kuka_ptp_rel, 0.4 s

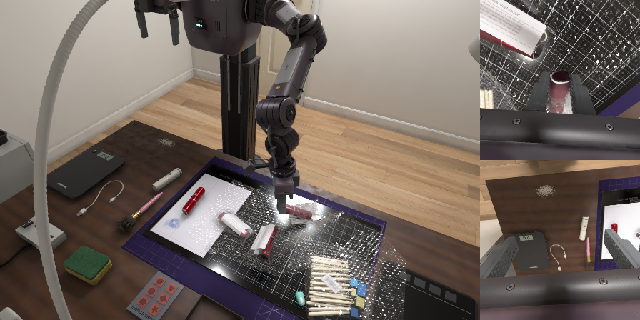R joints 161 -5 -136 92 -26 69 -161, 443 40 417, 0 0 -100, 0 100 0, 110. L joints 93 48 -123 49 -65 14 -145, 568 524 69, 4 11 -99, -87 -49 -9, 25. Torso joints 698. Camera 1142 709 716, -68 -38 -63, -50 87 1

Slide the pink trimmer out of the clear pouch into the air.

R: PTP_REL {A1 0.05, A2 -0.05, A3 0.11, A4 0.00, A5 -0.03, A6 0.01, A7 0.08}
L: PTP_REL {A1 -3.93, A2 -10.55, A3 -4.91, A4 -8.05, A5 -3.56, A6 -1.97, A7 0.19}
L: GRIP(0.0)
